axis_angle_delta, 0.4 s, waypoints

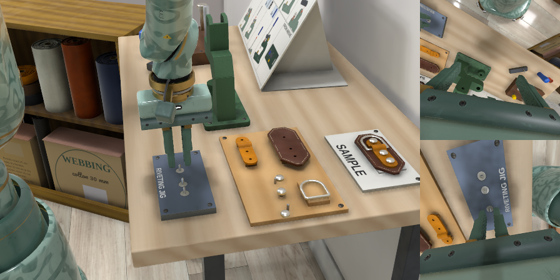R 359 -299 26, 0 0 -100, -97 25 0, 15. L 409 -51 233, 0 0 -100, 0 100 0, 110. Camera 124 -981 499, 34 78 -52, 91 -42 -4

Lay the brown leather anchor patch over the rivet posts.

right position: 5.1 -0.8 2.4; rotation: 0.51 0.33 -0.80 0.5; gripper: 6.6
left position: 0.0 0.0 0.0
